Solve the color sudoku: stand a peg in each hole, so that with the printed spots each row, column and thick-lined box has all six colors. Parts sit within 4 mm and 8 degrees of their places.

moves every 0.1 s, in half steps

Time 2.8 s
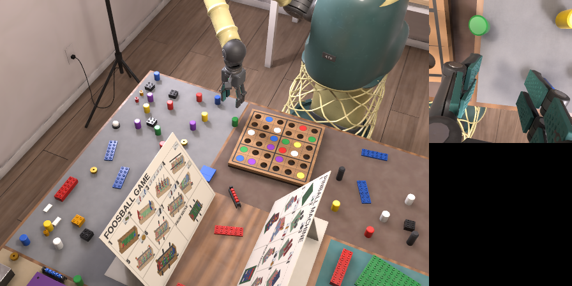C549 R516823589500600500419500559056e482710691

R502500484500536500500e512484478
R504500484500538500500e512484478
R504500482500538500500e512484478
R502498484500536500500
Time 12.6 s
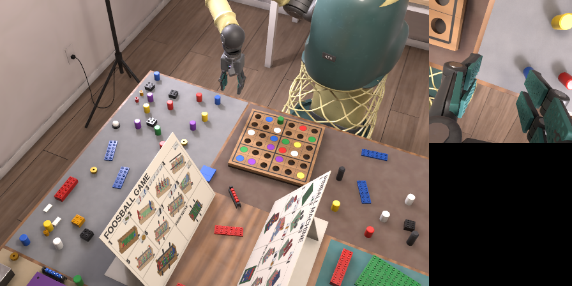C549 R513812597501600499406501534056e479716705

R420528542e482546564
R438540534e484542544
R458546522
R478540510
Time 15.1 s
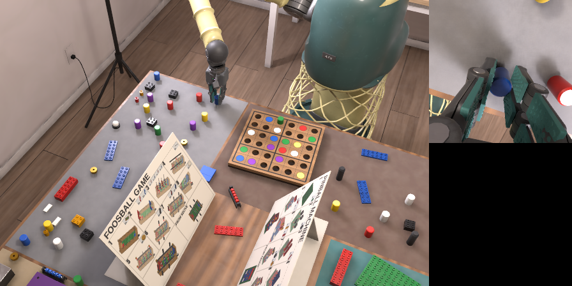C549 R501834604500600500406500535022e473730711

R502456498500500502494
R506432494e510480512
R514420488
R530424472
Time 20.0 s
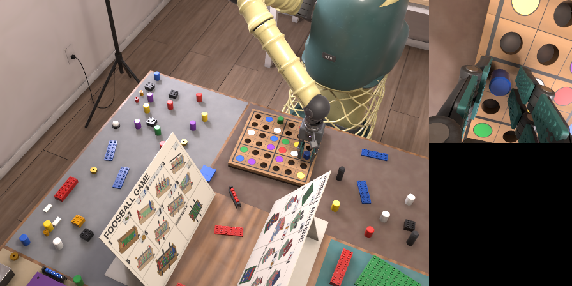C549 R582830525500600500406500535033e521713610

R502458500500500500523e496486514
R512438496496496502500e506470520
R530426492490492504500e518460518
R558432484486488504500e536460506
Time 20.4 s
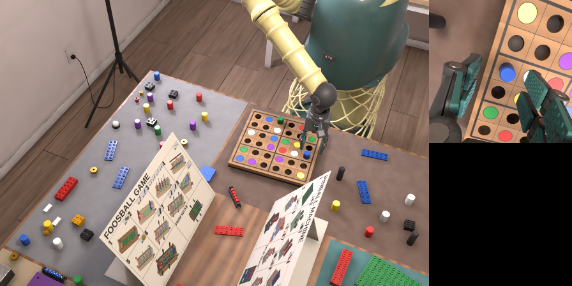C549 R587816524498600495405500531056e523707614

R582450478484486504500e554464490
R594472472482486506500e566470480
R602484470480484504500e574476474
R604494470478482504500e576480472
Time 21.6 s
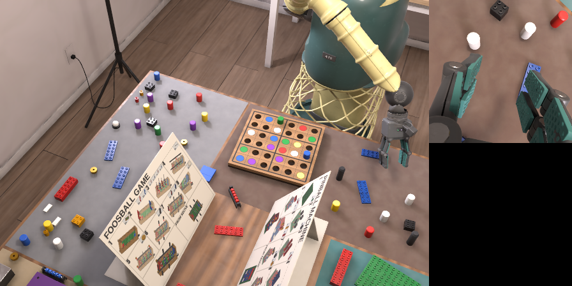C549 R651810497504586448400499492056e571698597

R584516442480486496500e518566446
R566532450484488496500e502578444
R548542462488490498500e500572454
R528538480492494498500e496556466
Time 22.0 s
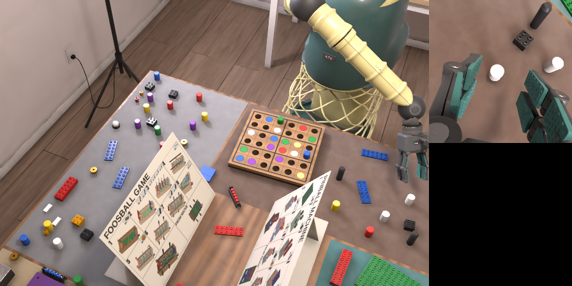C549 R665818487510580441401500483056e574713586

R510528492e488538480
R498514498e490520490
Re494508496
R500500500498500500500
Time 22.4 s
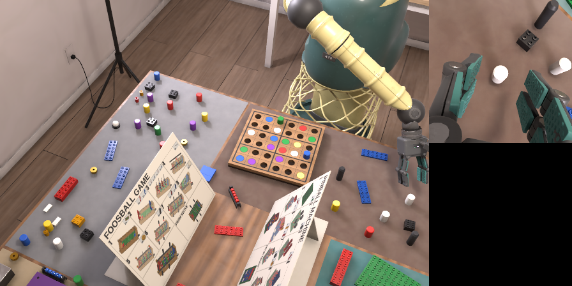C549 R666820487510579440401500483056e573719583

hold
hold
R502512480500500500486
R504524462e498548476
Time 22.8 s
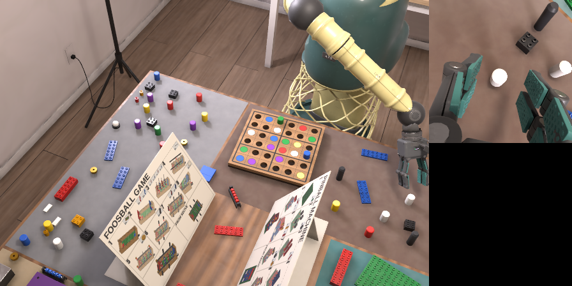C549 R666822484510579440401500483050e573720582

R502534458e486570468
R500538466e492560474
R502534482e502540482
R504528494e494536486
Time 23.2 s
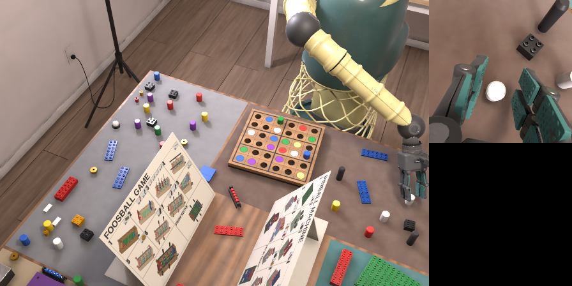C549 R666830478510579440401500483042e572732577

R500518498e484536488
R496512498e484530492
R498506500e492516496
Re498506498
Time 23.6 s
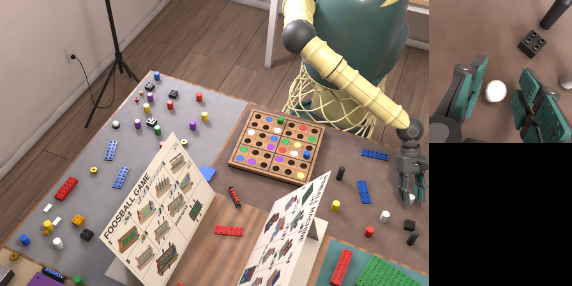C549 R666832478510579440401500483042e569738575

hold
R500498500500500500475
hold
hold
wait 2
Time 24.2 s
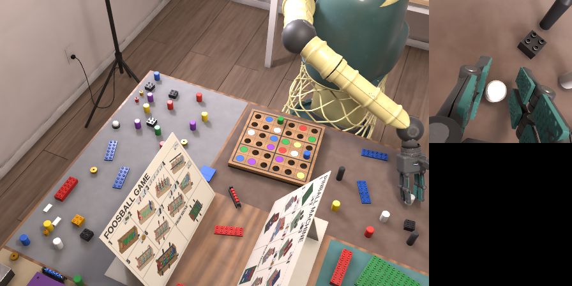C549 R666832478510579440401500483025e569738575

hold
hold
hold
R500496500500500500492
R500480500
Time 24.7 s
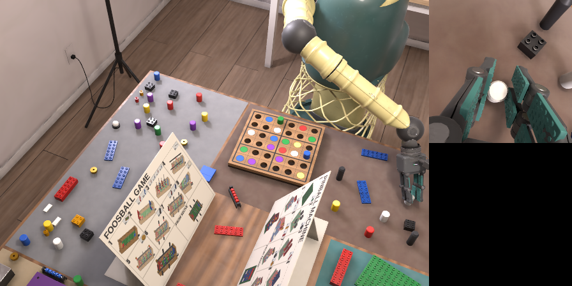C549 R666832478510579440401500483024e569738575

R500458502
R494434504500502500500e488468514
R482422506500506500500e480460520
R454428514500508500500e462454528
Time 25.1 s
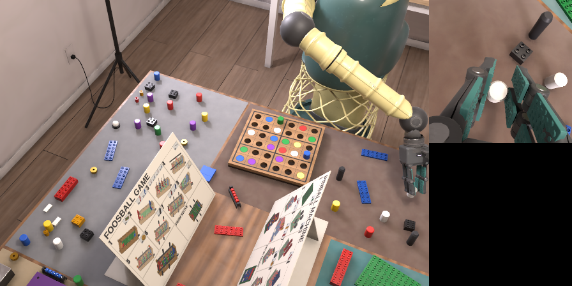C549 R664819478509579439401500485024e567731578

R430444524500508500500e444456534
R410464530500510500500e430460538
R400482534502512500500e428468538
R396492536502514500500e428472540
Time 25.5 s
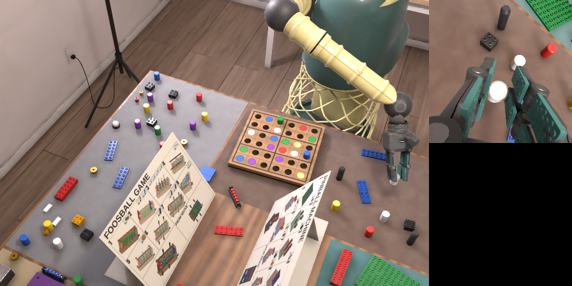C549 R646810485505579439400500493024e552722586

R394498536502516500500e430478542
R394502536502516500500e432480544
R394502536500516502500e434482544
R394502538500516502500e434482546
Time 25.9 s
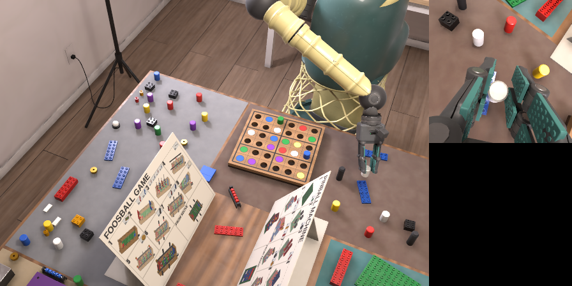C549 R623809493498579438400500504024e537717596

R394502538502516500500e436484548
R394502536502518500500e438488550
R394502536502518500500e440490552
R394502536502516500500e440490554
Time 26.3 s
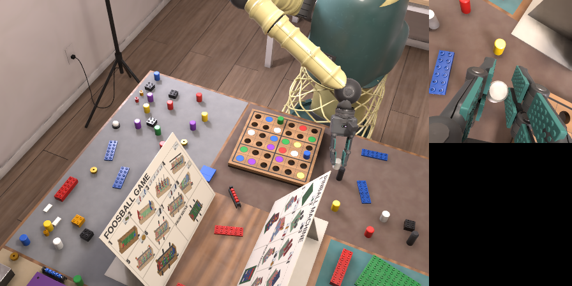C549 R600810501490579439401501517024e523714608

R394502536500516502500e442492554
R396502536500516502500e442496556
R396502536502514500500e444498558
R396504536502512500500e444500560
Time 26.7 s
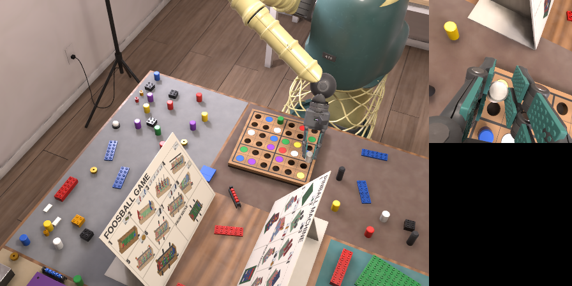C549 R577810509484579441404500527024e509713621

R398510534500512502500e448506558
R412520530500510502500e454512548
R430526524502508500500
R458526514
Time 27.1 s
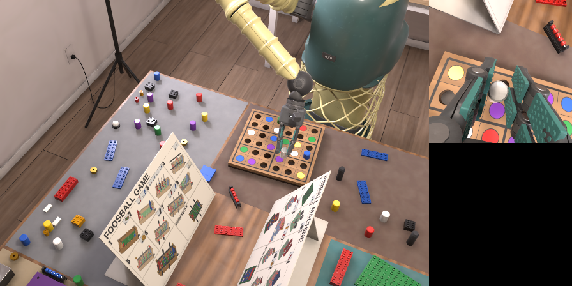C549 R557814516479579442406500534024e499716631

R482524508500502500500
R494514502
hold
hold
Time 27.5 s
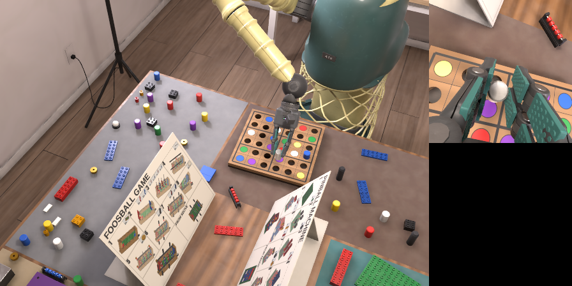C549 R555817517479579443406500535024e497717632

hold
hold
R496512488
R492524476
R492530472
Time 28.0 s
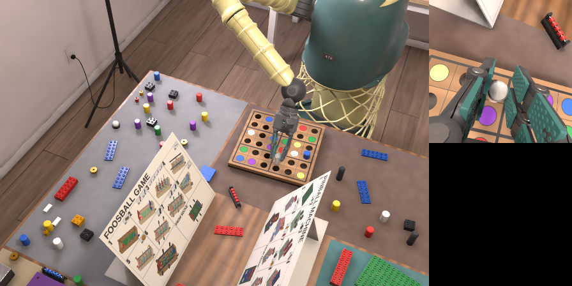C549 R554821513479579443406500535024e498719630

R494526478
R498522490
R498520496e494518492
R500516500
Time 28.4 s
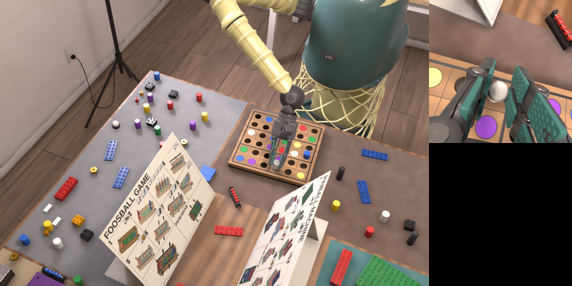C549 R553825511479579443406500535024e498723626

R500514500
R500514500
R500514500
hold
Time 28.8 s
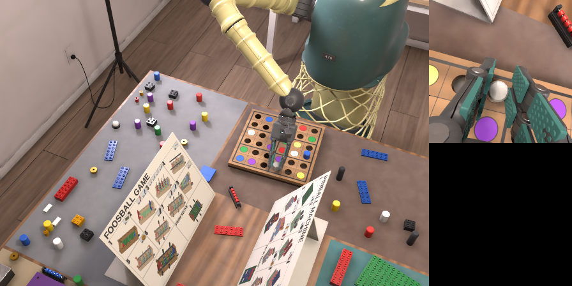C549 R553828511479579443406500535024e497725625

hold
hold
hold
R500500500500500500510
hold
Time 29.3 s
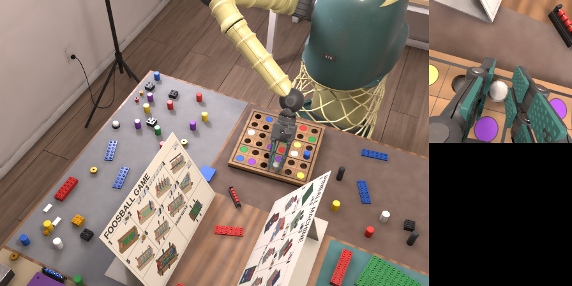C549 R553828511479579443406500535027e497725625

hold
hold
R502496500
R502482500
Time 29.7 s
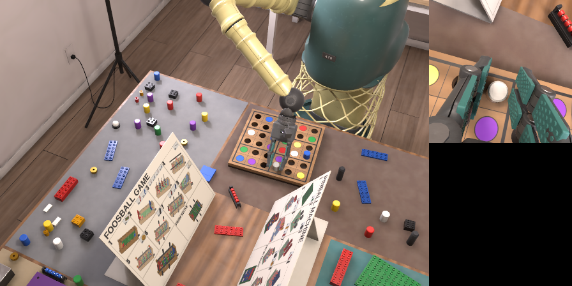C549 R553828511479579443406500535034e497725625

R502462500
R510444494502500500500e512470510
R520436486506500498522e520468502
R540444470510500498500e536472478
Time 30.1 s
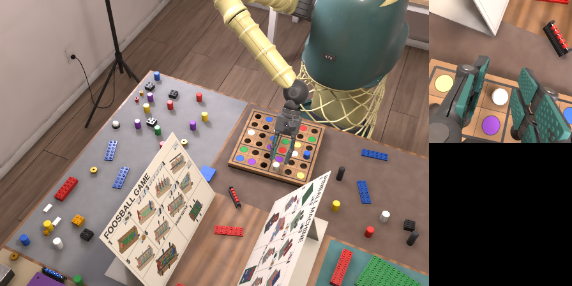C549 R556816509480581445406500535048e500719627

R560454454510500498500e550480456
R576472444512500496500e560494438
R580486440514500494500e562506430
R580494440514500494500e564516428
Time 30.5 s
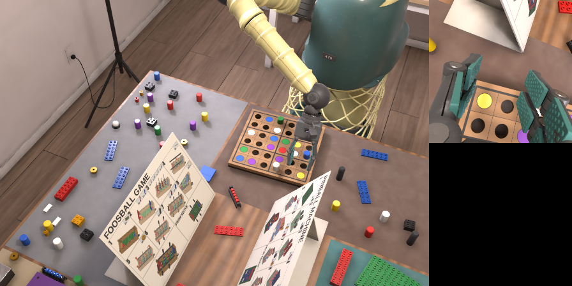C549 R572810497482587454406500535056e512717615

R580500440512500496500e564522428
R582504440512500496500e566528428
R582506440512500496500e568532430
R578514442512500496500e570536434
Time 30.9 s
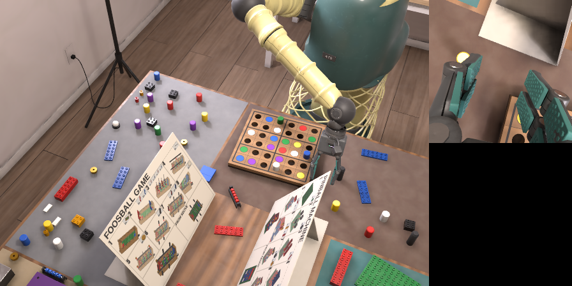C549 R590811483485592463407499535056e527723599

R572524446510500496500e568540438
R558536456506500496500e554542450
R540540470504500498500e538536464
R522536486
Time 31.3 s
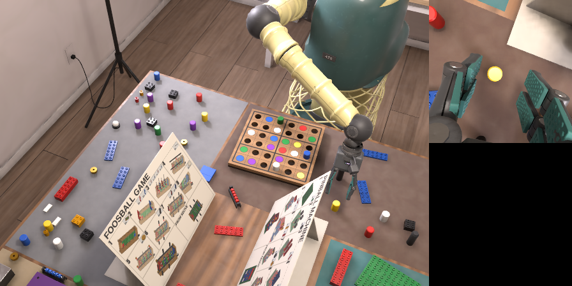C549 R601819475487594469407499536056e539732587

R508526494
hold
R500504500
hold
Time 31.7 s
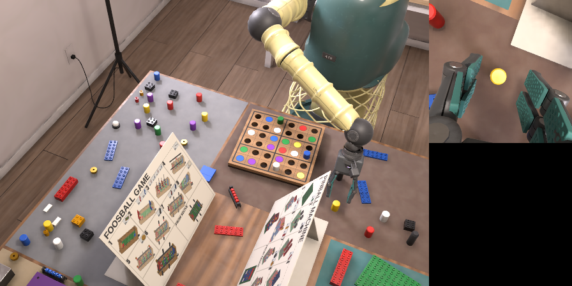C549 R602822474487594468407499535056e541733586

hold
R496510492500500498486
R492522482
R492532480
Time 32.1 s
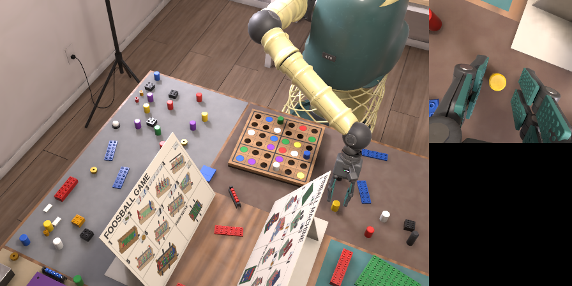C549 R601825472488594468407500535042e541736585

R494534484e500530488
R496532492
R498528496500500498500
R502518500
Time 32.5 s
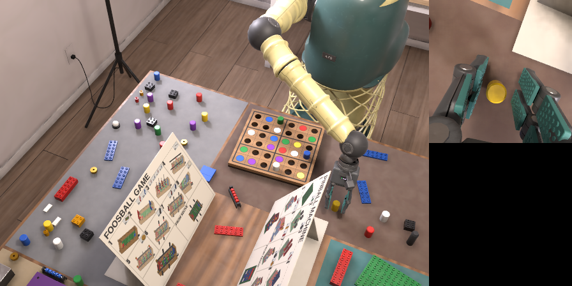C549 R600832470489594468406501535042e541741583

R502510500
R500504500
hold
R500500502500500500475
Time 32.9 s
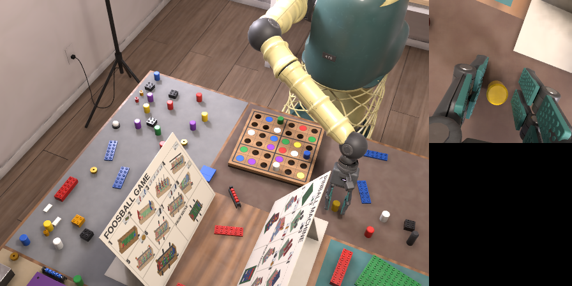C549 R600833470489594468406501535042e541742582

hold
hold
hold
R500496500
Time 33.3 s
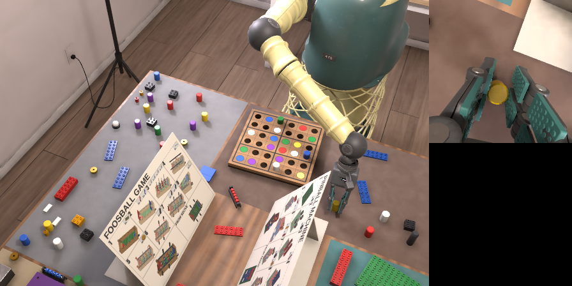C549 R600833470489594468406501535024e541741582

R500478500
R500456500500500500492
R500430500e500472510
R500416500e498468514
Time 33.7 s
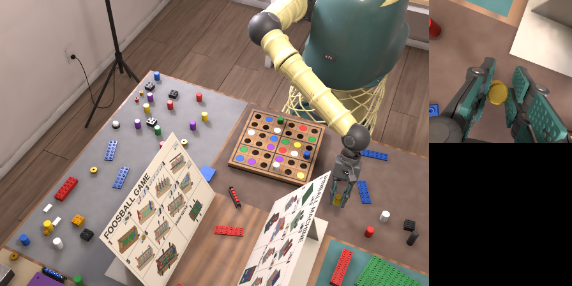C549 R600821470489594468406501535024e541737584

R496422504e496466516
R490440510e490468518
R470458530e468468530
R450474552e444468544
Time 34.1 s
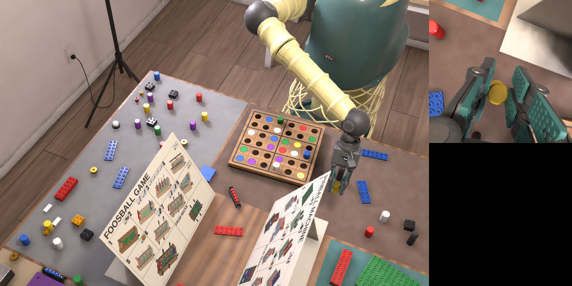C549 R596810475488594468406500535024e538730589

R434484568e426472556
R426492576e420474564
R424498580e422476568
R424498580e424480570
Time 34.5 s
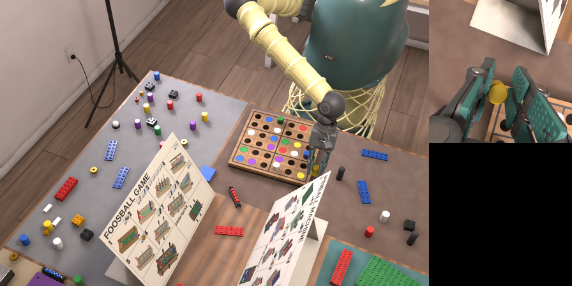C549 R580808492489594467406501535024e521723603

R424500580e426484572
R422500580e428488576
R424502580502500502500e432492578
R424504580e434494580
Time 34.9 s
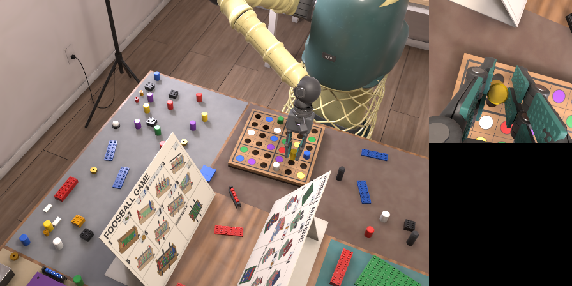C549 R563808509488594467406500535024e505720620

R424510580502500500500e436498582
R426520578e440506580
R438532564e450514564
R454538546e464516542
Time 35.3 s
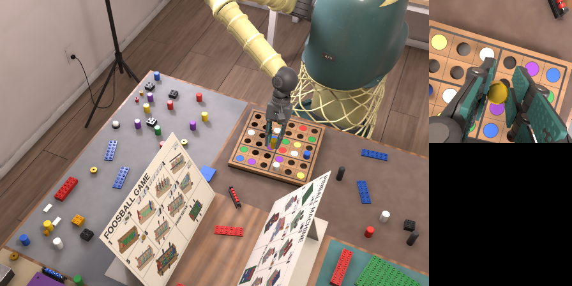C549 R549813525489594468406501535024e492721637

R474538526e480514520
R490530512e492512504
R498516504
hold
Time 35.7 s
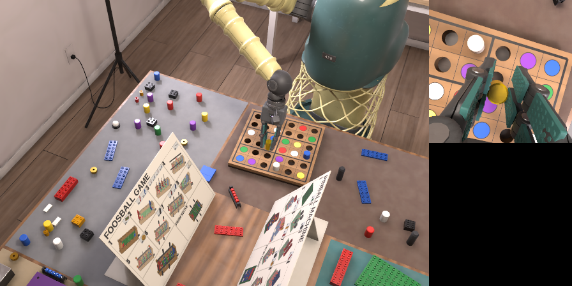C549 R546818527488594468406500535024e489724639

hold
hold
R498512494
R498524488
R498530486
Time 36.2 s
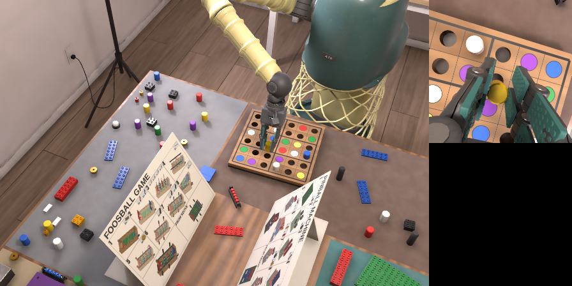C549 R546821526489594468406500535024e489725638

R498528490
R500522496e496516490
R500520498
R500518500
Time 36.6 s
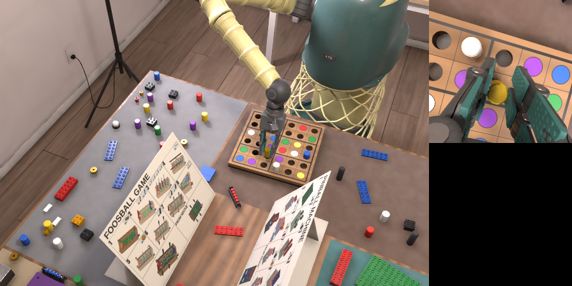C549 R545826525488594468406500535024e489728635

R502516500
R500516500
R500514500
hold
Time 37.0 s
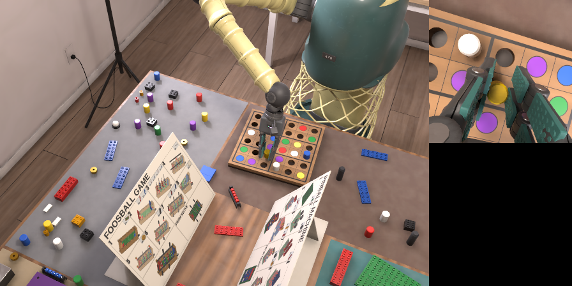C549 R546829525489594468406500535024e489729634

hold
hold
R500500500500500500510
hold
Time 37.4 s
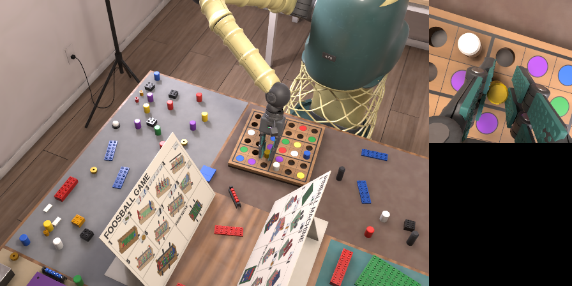C549 R546830525488594468406500535030e489729634

hold
hold
R500488500
R500470500
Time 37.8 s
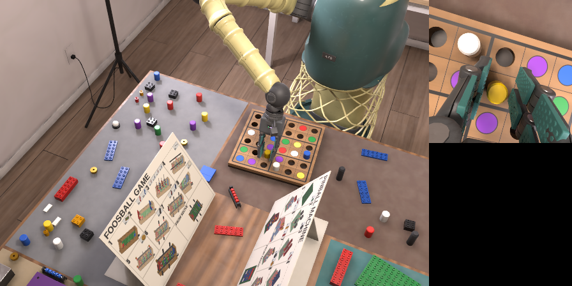C549 R545829525489594468406500535034e489728635

R496450502500500500522e498484518
R484434502502500500500e494482528
R460434506506500498500e488484538
R432444510508500498500e480492546
